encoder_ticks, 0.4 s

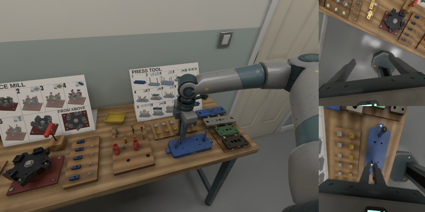R joints 101 57 -111 120 -90 77 -20, 512 -308 901, 0 0 -100, -99 13 0, 14. L joints 110 75 -77 128 -65 112 -98, 391 402 1125, -1 0 -100, 41 -91 0, 128. Torso joints 680. Base. Camera 134 -34 1419, 73 -31 -61, -39 -92 0
3200,2697,790,3414,1020,2929,1815,14,3296,2906,1172,3500,1309,3317,930,128,680,0,0,2048

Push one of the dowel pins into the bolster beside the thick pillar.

3200,2701,791,3416,1020,2926,1812,0,3296,2906,1172,3500,1309,3317,930,128,680,0,0,2048
